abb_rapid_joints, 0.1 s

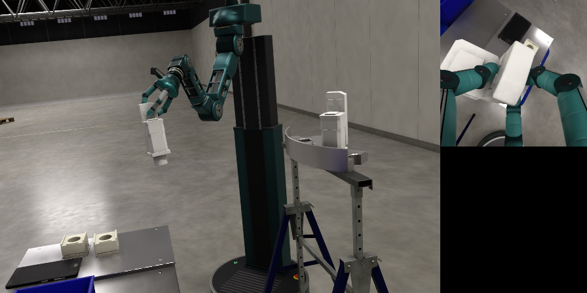R joints -2 34 115 12 -87 121, 648 -9 504, 62 -35 -70, -59 -80 -11, 19, tips 0 -27 152, 11 6 149, -12 7 150. Torso joints 829. Camera 1689 1002 665, -80 -56 -21, -55 83 -10
MoveAbsJ [-2.4,33.6,115.1,12.0,-87.1,120.5], vmax, fine, tool0;
g_MoveTo 19.3;
Set_thumb [0.0,-27.4,152.1];
Set_index [11.1,6.4,149.2];
Set_middle [-11.9,6.9,149.8];
Set_torso [828.8];

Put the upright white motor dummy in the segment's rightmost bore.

MoveAbsJ [-8.7,33.4,121.6,8.1,-92.7,125.5], vmax, fine, tool0;
g_MoveTo 4.6;
Set_thumb [0.0,3.5,135.4];
Set_index [5.0,-10.6,142.2];
Set_middle [-2.9,-12.1,139.8];
